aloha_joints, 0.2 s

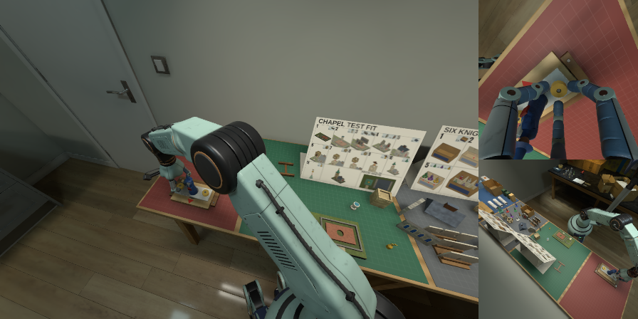R joints -32 43 67 -6 62 46, 510 328 69, -1 0 -100, 98 -20 -1, 35, tips 0 -25 146, 22 13 147, -22 13 147. Torso joints 230. Base. Camera 51 188 656, 66 -19 -73, -28 -96 0
[-0.556, 0.755, 1.177, -0.097, 1.075, 0.803, 0.24, 0.000, -0.025, 0.146, 0.022, 0.013, 0.147, -0.022, 0.013, 0.147, 0.230, 0.000, 0.000, 0.000]

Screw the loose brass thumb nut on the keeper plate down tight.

[-0.558, 0.752, 1.170, -0.099, 1.087, 0.587, 0.24, 0.000, -0.025, 0.146, 0.022, 0.013, 0.146, -0.021, 0.013, 0.147, 0.230, 0.000, 0.000, 0.000]
